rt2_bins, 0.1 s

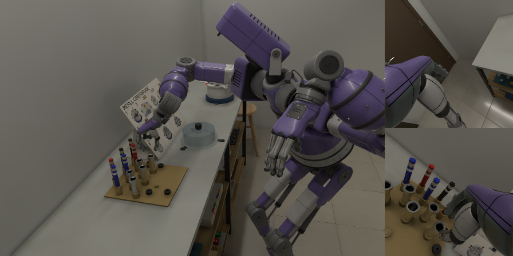R 582 -150 132, 0 0 -100, 88 -48 0, 33, tips 15 23 124, 23 71 125, 6 71 125, -10 40 66. L 330 400 340, 0 0 -100, -92 -39 0, 96, tips 15 12 123, 21 -106 124, 4 -106 125, -13 -107 122. Base. Camera 695 895 731, -25 -86 -45, -95 31 -7

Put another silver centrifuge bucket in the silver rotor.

0 129 128 125 128 128 128 166 128 128 128 128 129 128 128 128 128 128 128 128 128 128 128 128 128 128 0 128 128 128 128 128 128 128 128 128 128 128 128 128 128 128
